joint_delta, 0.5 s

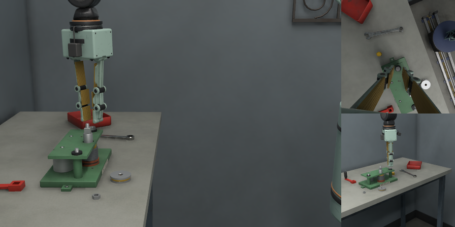R joints 57 44 91 0 46 117, 490 -706 134, 0 1 -100, -9 100 1, 32. Torso joints 149. Base. Camera 1315 198 440, -78 -58 -25, -60 80 0

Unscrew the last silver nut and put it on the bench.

R498512512496470502481 B500500500
